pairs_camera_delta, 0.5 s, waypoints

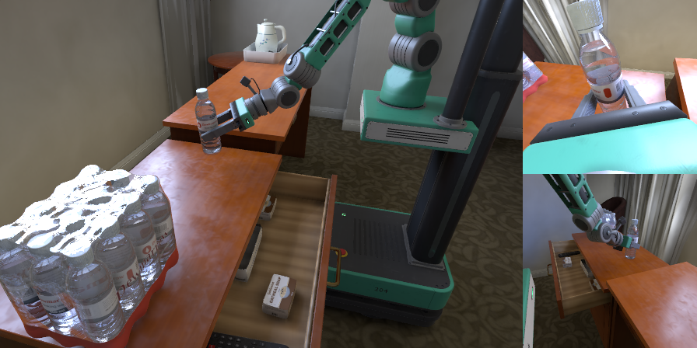R -165 -127 984, -90 43 10, -18 -58 79, 53. Camera 1228, 3 -85 -52

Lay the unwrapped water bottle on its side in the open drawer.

position x=+112 y=+41 z=-47 rotation rx=+19.5 ry=-2.3 rz=-27.5 grip=-4
